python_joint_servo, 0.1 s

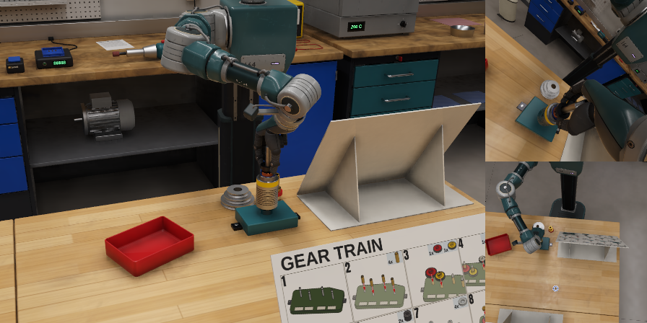R joints 95 17 -104 62 121 -112 -145, 539 -77 1017, 0 2 -100, -98 -19 -1, 29, tips 15 24 125, 24 68 125, 6 67 124, -10 43 56, -22 42 51. Torso joints 736. Base. Camera 1737 -421 1583, -89 21 -41, 22 97 1
arm.servo_j([1.656, 0.298, -1.811, 1.079, 2.105, -1.952, -2.539])
arm.gripper.move(0.029)
arm.move_thumb(0.015, 0.024, 0.125)
arm.move_index(0.024, 0.068, 0.125)
arm.move_middle(0.006, 0.067, 0.124)
arm.move_ring(-0.010, 0.043, 0.056)
arm.move_little(-0.022, 0.042, 0.051)
torso.move(0.736)
base.move(0.000, 0.000, 0.000)

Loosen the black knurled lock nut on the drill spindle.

arm.servo_j([1.672, 0.268, -1.840, 1.102, 2.034, -1.986, -2.689])
arm.gripper.move(0.015)
arm.move_thumb(0.014, 0.024, 0.125)
arm.move_index(0.023, 0.068, 0.125)
arm.move_middle(0.006, 0.068, 0.124)
arm.move_ring(-0.011, 0.044, 0.055)
arm.move_little(-0.021, 0.042, 0.051)
